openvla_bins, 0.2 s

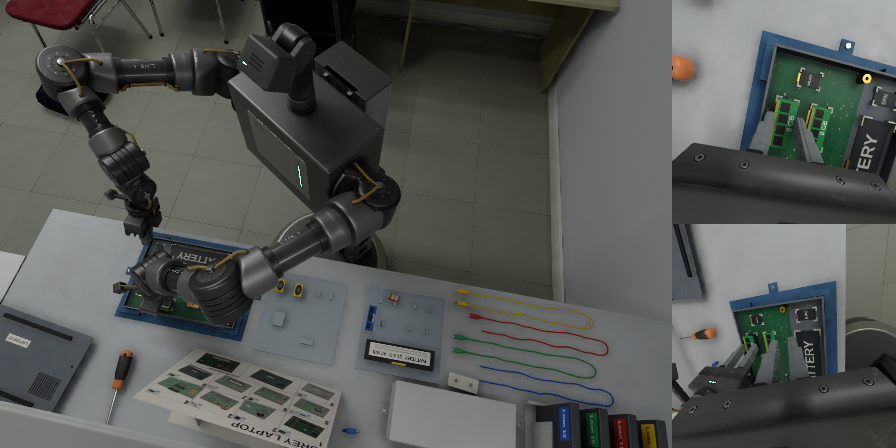R -523 40 1196, -19 65 74, 11 -73 67, 12. L -505 216 1221, -32 36 88, 19 -88 43, 28. Base. Camera 1239, 0 -44 -90

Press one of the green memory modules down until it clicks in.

128 128 128 128 128 128 29 128 128 129 128 128 128 0 128 128 128
